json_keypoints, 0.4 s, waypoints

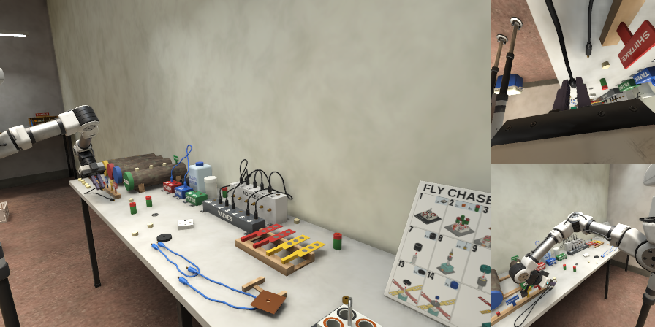R 679 -83 86, -26 -60 -76, 92 -40 0, 13. Base. Camera -518 -1222 504, 93 30 -22, 30 -95 -4
{"arm": {"points": [709.7, -11.1, 177.0, 663.6, -76.2, 85.8, 694.1, -89.4, 85.9]}, "base": [0.0, 0.0, 0.000]}

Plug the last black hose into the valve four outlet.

{"arm": {"points": [699.0, -54.7, 323.2, 668.9, -75.1, 208.4, 684.5, -87.7, 208.3]}, "base": [0.1, 0.0, 0.000]}
